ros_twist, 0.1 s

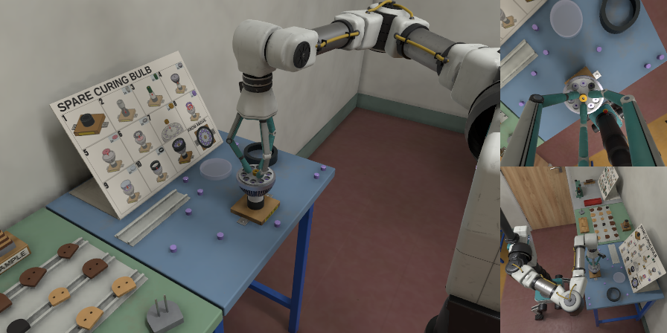R 495 -98 120, 0 0 -100, -91 -41 0, 21, tips 0 -17 200, 15 8 200, -15 8 199. Base. Camera 100 528 644, 45 -69 -57, -83 -55 0

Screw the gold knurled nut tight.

twist: {linear: {x: 0.000, y: 0.000, z: 0.000}, angular: {x: 0.01, y: 0.01, z: 1.66}}
gripper: {position: 0.015}
thumb: {thumb_x: 0.000, thumb_y: 0.033, thumb_z: 0.000}
index: {index_x: -0.026, index_y: -0.015, index_z: 0.000}
middle: {middle_x: 0.025, middle_y: -0.014, middle_z: 0.000}
cmd_vel: {linear: {x: 0.000, y: 0.000}, angular: {z: 0.00}}
